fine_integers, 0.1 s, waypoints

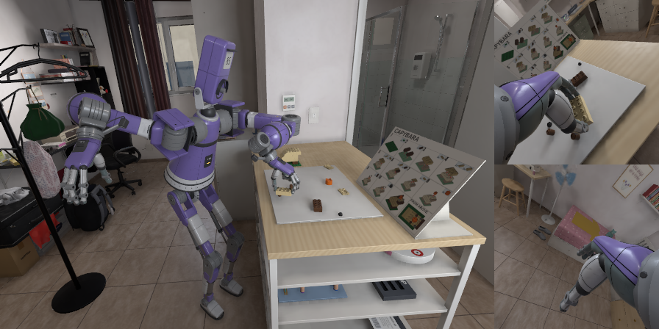R 210 -573 265, 0 0 -100, 54 -84 0, 96, tips 15 -12 123, 21 106 124, 4 106 125, -13 107 122. L 478 5 70, 0 0 -100, -94 -34 0, 57, tips 15 -10 124, 24 -82 125, 6 -82 125, -10 -40 60. Base. Camera 915 -783 553, -58 73 -38, 80 60 -6
20958,-57305,26489,30089,8884,2,9600,1498,-1206,12306,2110,10566,12424,396,10633,12532,-1253,10670,12162,47787,478,7023,-25722,18006,-25,5705,1472,-979,12447,2375,-8163,12517,606,-8206,12504,-972,-4003,6004,0,0,0

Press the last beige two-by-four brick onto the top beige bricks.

20944,-57255,26518,30091,8921,-42,9600,1492,-1200,12307,2112,10562,12425,393,10631,12533,-1256,10665,12164,45168,13484,10511,-21867,22594,53,4281,1816,-5324,11240,2191,-5788,12031,547,-6022,11908,-972,-4103,5704,27,35,-5
